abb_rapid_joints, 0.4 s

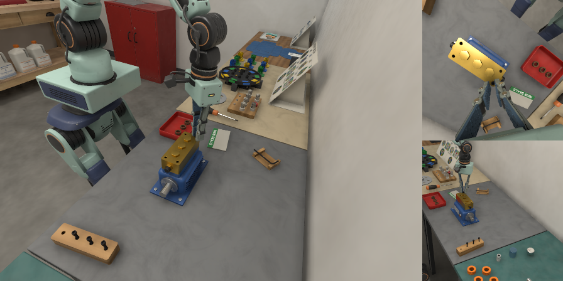R joints 10 24 2 111 0 46 -58, 468 -58 154, -2 1 -100, -77 64 2, 14. Torso joints 389. Base. Camera 651 -516 541, -22 73 -64, 92 37 10
MoveAbsJ [9.5,24.2,2.0,111.3,-0.5,45.8,-57.7], vmax, fine, tool0;
g_MoveTo 14.2;
Set_torso [389.3];
Set_base [0.0,0.0,0.0];

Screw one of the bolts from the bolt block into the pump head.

MoveAbsJ [9.6,20.7,1.9,116.6,-0.9,42.7,-57.0], vmax, fine, tool0;
g_MoveTo 12.6;
Set_base [0.9,-0.3,0.0];
